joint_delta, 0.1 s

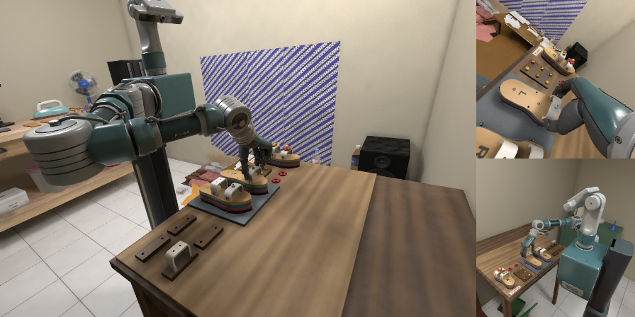R joints 82 59 -83 117 104 -59 -30, 439 -84 85, -1 0 -100, 13 99 0, 55, tips 15 12 124, 23 82 126, 6 82 125, -10 42 56, -22 42 51. Torso joints 636. Base. Camera 698 -644 390, -44 81 -39, 89 45 -9

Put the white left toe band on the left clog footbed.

R495499498499495505498485t501514499i499493500m500494499r500500500l500500500
